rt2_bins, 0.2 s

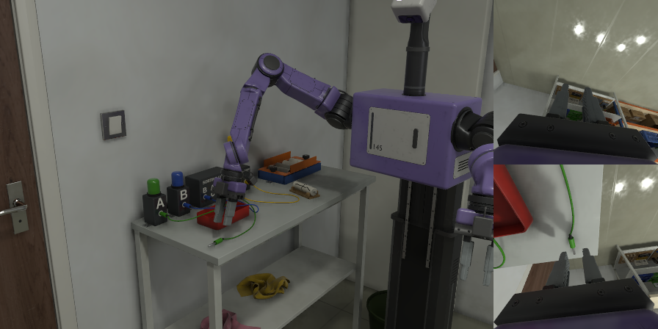R 545 -313 925, 32 5 -95, -18 98 0, 28. L 502 413 1023, 31 9 -95, -29 96 0, 28. Camera 1349 728 1479, -63 -73 -28, -75 66 -1

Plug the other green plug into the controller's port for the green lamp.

0 132 126 114 129 127 126 180 128 128 128 128 128 128 178
